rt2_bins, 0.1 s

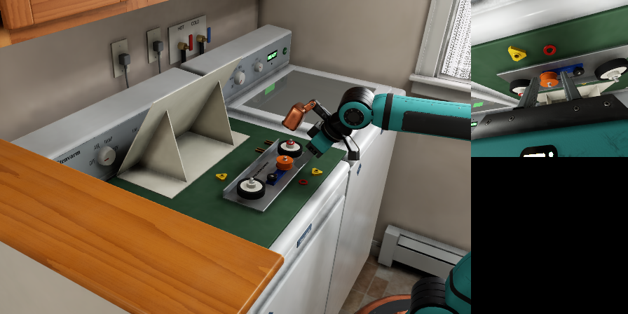R 491 68 77, 55 1 -84, -4 100 -1, 44. Camera 56 1133 743, 45 -73 -51, -84 -54 3

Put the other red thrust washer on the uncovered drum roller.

0 128 128 127 128 128 128 153
